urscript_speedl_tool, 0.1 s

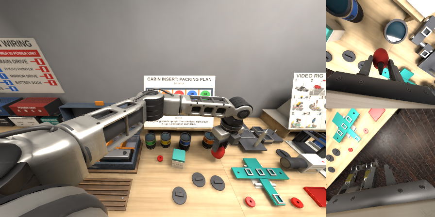R 450 235 -23, 0 100 0, 85 0 -52, 22. L 248 411 298, 0 100 0, 95 0 33, 42. Base. Head 31 34. Camera 506, 0 57 82, 100 0 0

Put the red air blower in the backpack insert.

speedl(in_tool([0.000, 0.000, 0.000, 0.00, 0.00, 0.00]), a=5) # right
rq_move(203) # right
speedl(in_tool([0.008, -0.021, -0.225, 0.00, 0.00, 0.00]), a=5) # left
rq_move(178) # left
set_base([0.000, 0.000, 0.00])
set_head([0.00, 0.00])
